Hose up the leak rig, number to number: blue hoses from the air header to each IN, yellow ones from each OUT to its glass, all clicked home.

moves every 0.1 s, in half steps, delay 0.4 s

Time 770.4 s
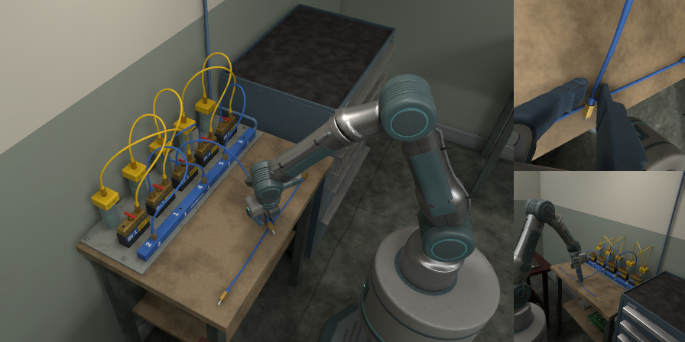C544 R516762466508594532590479538021e579636435

hold
hold
hold
hold
hold
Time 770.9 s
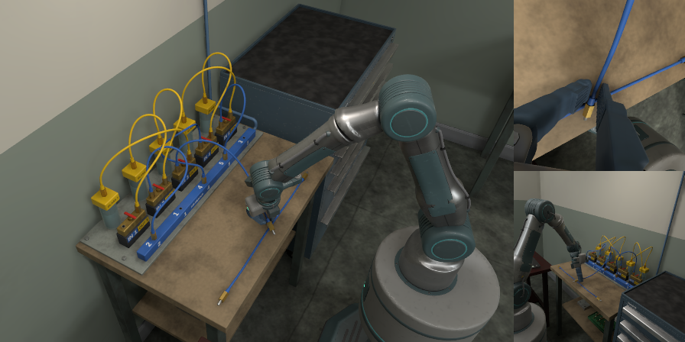C544 R516763466509594532590479538009e579636435

R503496500
R503484500
R501470501
R500458503
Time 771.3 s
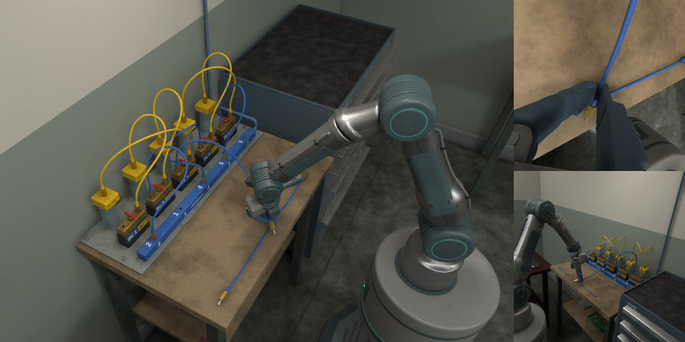C544 R516763466509594532590479538007e579636435

R499456507
R500470506
R500486503
hold
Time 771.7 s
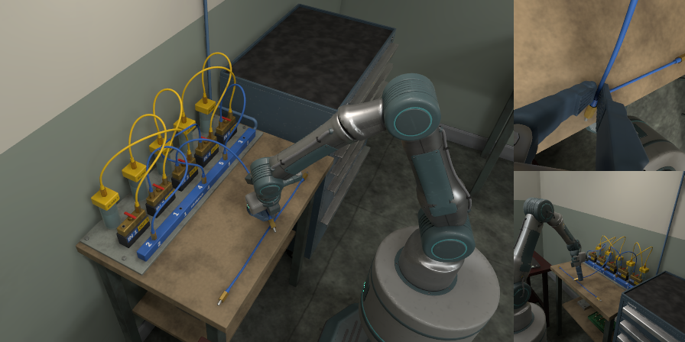C544 R516759466508594532590479537007e581636435

hold
R494480540514502503500
R488462582530502504500
R485450609548500505500
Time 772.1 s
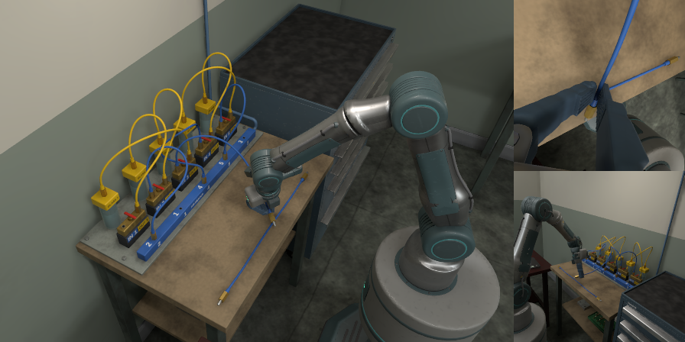C544 R515754467509594532590479538007e584634435

R485446617562496508500
R480446614570492512500
R480450609571488516500
R479458605566484519500
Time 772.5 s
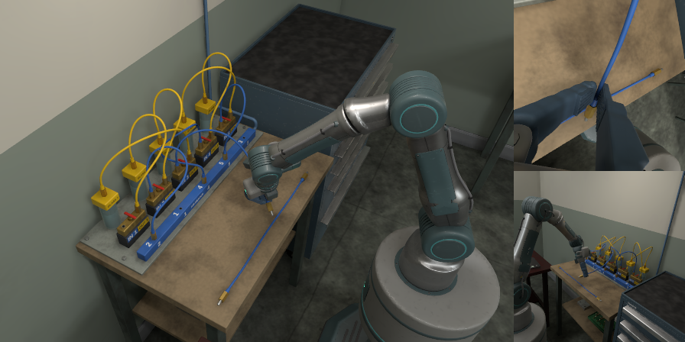C544 R513749478507590544591476534007e584634436

R477464602560482521500
R478472602550478525500
R477478603543474528500
R476484606535472532500
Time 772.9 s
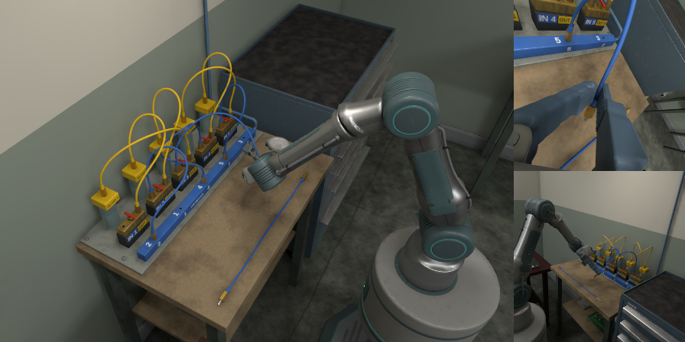C544 R509739501497561580592470526007e581636436

R474490611526472533500
R470498616519476530500
R469502614511480525500
R470504593507488516500
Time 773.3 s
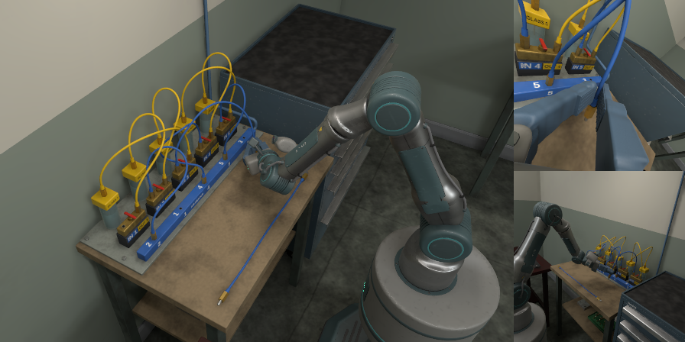C544 R504734523475529593592477532007e575639443

R475504566
R485504537
R492500516
R500498504
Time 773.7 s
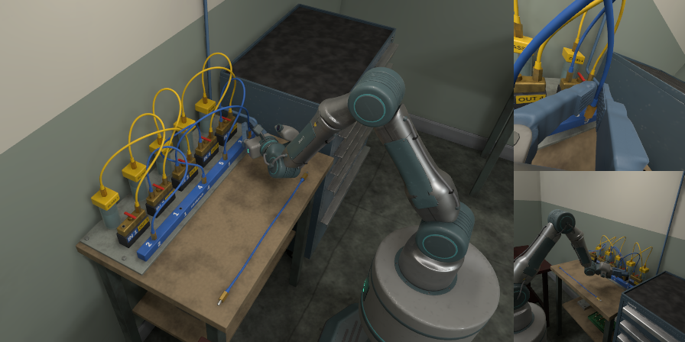C544 R497734546457512590589491544007e571647459

hold
hold
hold
hold
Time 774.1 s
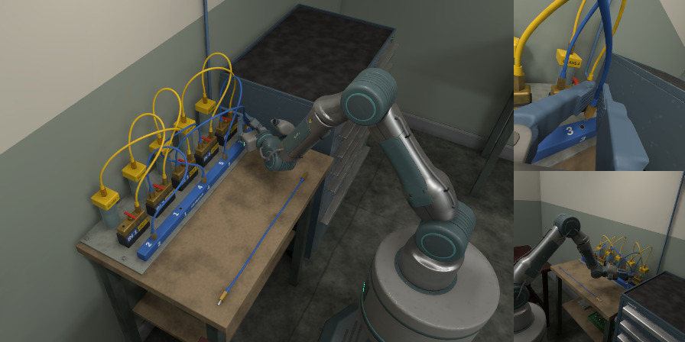C544 R494735553456510589589491545007e568651465

hold
hold
R499496497
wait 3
R501512498
R499524497
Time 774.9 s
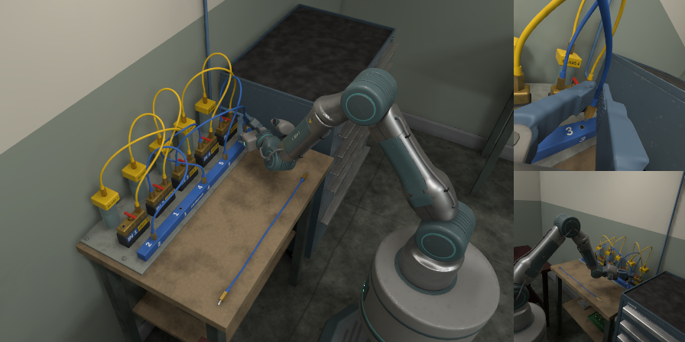C544 R494735553456510589589491544007e568651465

R499528497
R501520498
R501518498498500499500
R501516498
R501510498
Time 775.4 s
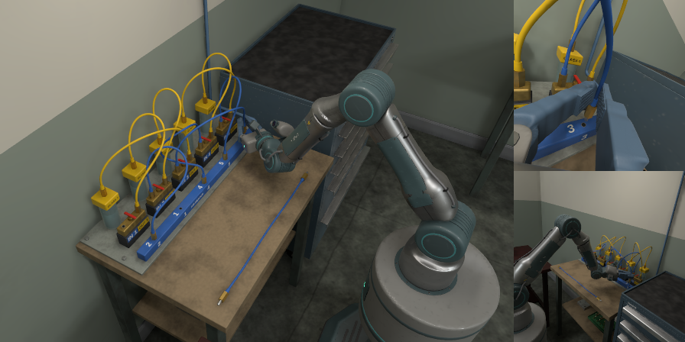C544 R494738553456510589589491545007e567653466

hold
hold
R501504498
hold
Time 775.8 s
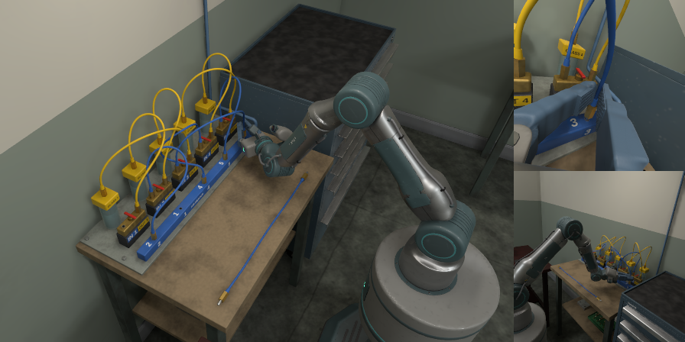C544 R494742553456510589589491544007e565655467

R500512500498500499500
R500522500496500498500
R500530500495500497500
R500540500493500497500
R500548500
R500550500
